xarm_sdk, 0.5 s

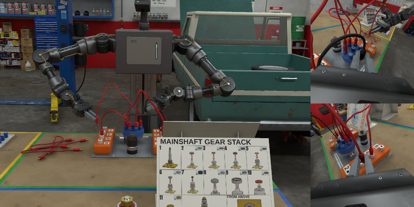R 440 -267 149, 47 78 -43, 85 -52 -1, 15. L 361 22 188, 43 -85 -31, -89 -45 -1, 15. Base. Camera 2130 -23 697, -96 5 -26, 4 100 2
right.set_servo_cartesian([440.5, -267.0, 148.9, -178.4, -64.8, 57.2])
right.set_gripper_position(117)
left.set_servo_cartesian([361.1, 21.7, 187.7, -179.1, -71.8, -64.2])
left.set_gripper_position(117)
base.move(0.0, 0.0, 0.0)

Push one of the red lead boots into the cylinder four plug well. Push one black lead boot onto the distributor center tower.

right.set_servo_cartesian([443.7, -242.5, 143.5, -177.4, -64.9, 55.8])
right.set_gripper_position(1)
left.set_servo_cartesian([433.2, -41.5, 179.6, -179.8, -71.7, -46.5])
left.set_gripper_position(1)
base.move(-0.1, 0.0, 0.0)
